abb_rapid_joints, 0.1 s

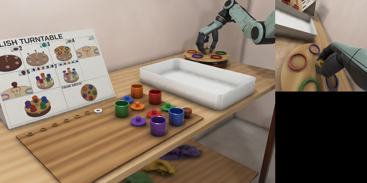R joints 35 46 65 39 -104 -73, 672 -264 886, -1 2 -100, 64 77 1, 21, tips 20 36 148, 31 76 150, 7 75 150, -13 49 75. Torso joints 574. Base. Camera -123 1044 1245, 67 -64 -38, -69 -72 -1
MoveAbsJ [35.2,45.6,64.6,38.6,-104.2,-73.1], vmax, fine, tool0;
g_MoveTo 20.7;
Set_thumb [19.9,35.8,148.1];
Set_index [31.0,75.8,149.9];
Set_middle [7.4,75.4,149.8];
Set_ring [-13.3,48.7,75.2];
Set_torso [574.3];
Set_base [0.0,0.0,0.0];

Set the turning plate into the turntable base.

MoveAbsJ [35.2,45.9,64.3,38.7,-104.5,-73.4], vmax, fine, tool0;
g_MoveTo 5.9;
Set_thumb [22.0,61.1,140.2];
Set_index [28.9,62.1,146.0];
Set_middle [7.4,61.4,143.8];
Set_ring [-13.3,48.7,72.8];
Set_base [0.3,0.0,0.0];
